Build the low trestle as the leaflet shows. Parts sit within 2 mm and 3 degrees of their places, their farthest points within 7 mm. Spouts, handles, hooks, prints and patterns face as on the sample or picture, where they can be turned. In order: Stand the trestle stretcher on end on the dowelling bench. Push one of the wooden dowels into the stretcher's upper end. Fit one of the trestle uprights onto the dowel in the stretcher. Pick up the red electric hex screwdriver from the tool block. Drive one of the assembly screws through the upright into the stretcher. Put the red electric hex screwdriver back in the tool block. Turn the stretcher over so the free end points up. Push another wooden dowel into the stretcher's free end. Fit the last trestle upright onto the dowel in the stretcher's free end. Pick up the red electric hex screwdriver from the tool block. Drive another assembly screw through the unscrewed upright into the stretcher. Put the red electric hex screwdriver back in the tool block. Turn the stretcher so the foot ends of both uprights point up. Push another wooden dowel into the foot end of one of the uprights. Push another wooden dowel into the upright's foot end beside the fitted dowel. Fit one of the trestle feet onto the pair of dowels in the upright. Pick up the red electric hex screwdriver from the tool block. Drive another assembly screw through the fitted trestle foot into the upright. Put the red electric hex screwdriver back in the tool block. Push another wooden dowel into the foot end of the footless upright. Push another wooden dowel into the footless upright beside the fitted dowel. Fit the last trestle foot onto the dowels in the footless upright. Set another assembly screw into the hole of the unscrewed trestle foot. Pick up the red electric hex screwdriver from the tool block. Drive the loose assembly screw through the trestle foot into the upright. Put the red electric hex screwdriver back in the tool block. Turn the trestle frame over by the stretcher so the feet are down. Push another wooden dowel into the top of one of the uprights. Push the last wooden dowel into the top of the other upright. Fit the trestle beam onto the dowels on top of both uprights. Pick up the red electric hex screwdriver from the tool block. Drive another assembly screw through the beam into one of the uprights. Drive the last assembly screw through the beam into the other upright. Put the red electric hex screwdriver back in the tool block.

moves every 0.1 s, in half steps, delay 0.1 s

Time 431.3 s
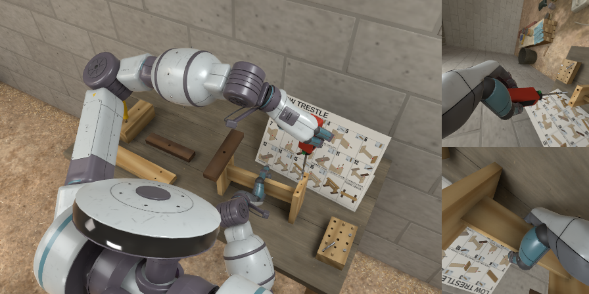C550 R523781450543484589506599515024t522528650i531581651m507566651e524819310 L542688422548573548430499572035t522471653i529415654m506416654e400677463

L411496553500500500500e399520492
L411498553e400524488
L413500553e403526485
L413500553e406524480
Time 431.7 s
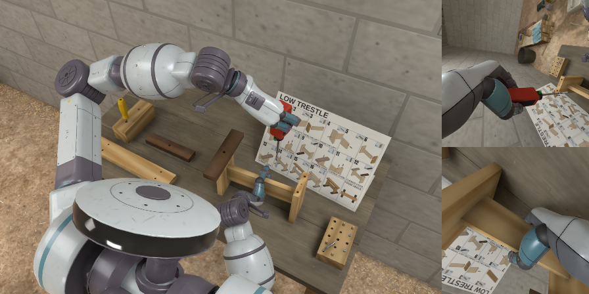C550 R523781450543484589506599515024t522528650i531581651m507566651e524818310 L522687433549573548430499572035t522471653i529415654m506416654e377683461

L411498553e407526476
Rt504543485i499484496 L411500553e408526472
L411500553e409526468
L413500553e416524465
